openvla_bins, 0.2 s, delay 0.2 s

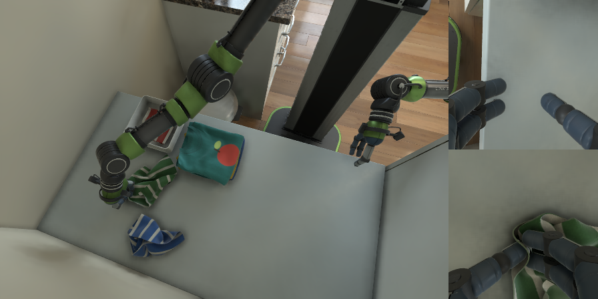R -344 160 828, -9 33 94, 31 -89 34, 0, tips 0 -5 142, 12 8 144, -12 7 144. L 452 26 806, -8 71 70, -28 65 -70, 34, tips 0 26 145, 12 -25 147, -12 -25 147. Base. Camera 831, -5 -37 -93

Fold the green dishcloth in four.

129 126 123 128 128 128 0 128 128 128 128 128 128 128 128 128 128 128 128 128 128 128 68 128 128 128 128 128 128 128 128 128 128 128 128
